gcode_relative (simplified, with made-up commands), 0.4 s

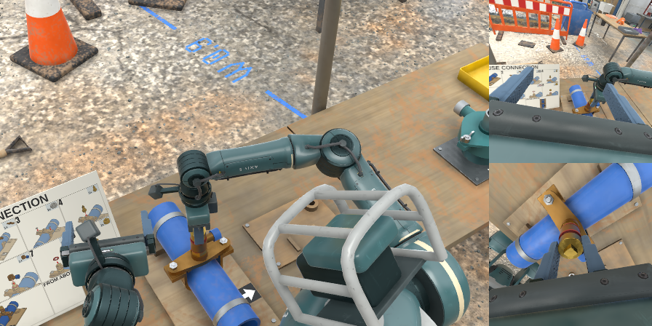R 460 61 219, 1 -1 -100, 92 -39 1, 35. L 330 291 535, 90 -33 -29, -35 -94 -1, 110. Base. Camera -317 457 1327, 58 -39 -71, -54 -84 2

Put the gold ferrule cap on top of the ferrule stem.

T1 G91 G1 X-0.1 Y-0.1 Z1.0 A0.4 B-0.2 C-42.4 S28.7
